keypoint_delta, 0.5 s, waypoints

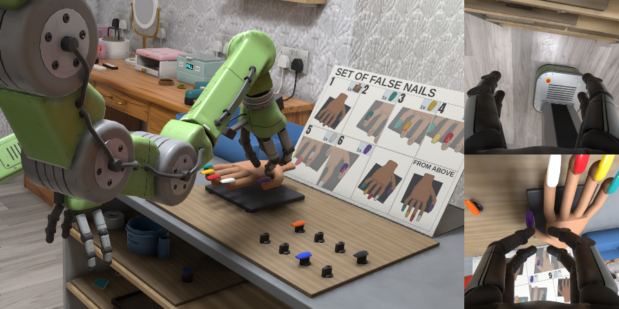R 100 379 1204, 23 89 39, -63 -16 76, 18, tips 18 -17 147, 18 17 146, -18 16 146, -18 -17 146. L -268 563 1136, -1 100 -1, 72 0 -69, 126, tips 18 74 147, 18 -74 147, -18 -74 147, -18 74 147. Base. Camera 1246, 2 29 96, 100 -7 0

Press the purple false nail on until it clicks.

R499511498502500499497497506t500500500i500500500m500499500r500500500 L500500500t500500500r500500500 B500500500
